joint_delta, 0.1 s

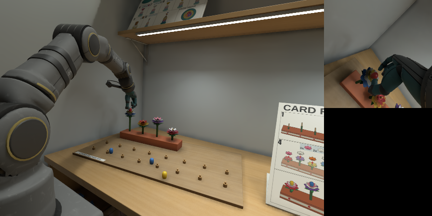R joints -24 40 2 64 -13 41 20, 611 255 160, -2 -1 -100, 97 23 -2, 17, tips 14 19 90, 14 60 91, 5 37 62. Torso joints 498. Base. Camera -11 -340 314, 83 54 -16, 55 -83 5

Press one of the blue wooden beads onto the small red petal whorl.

R505464506521505512490499t500500500i500500500m500500499 B500500500
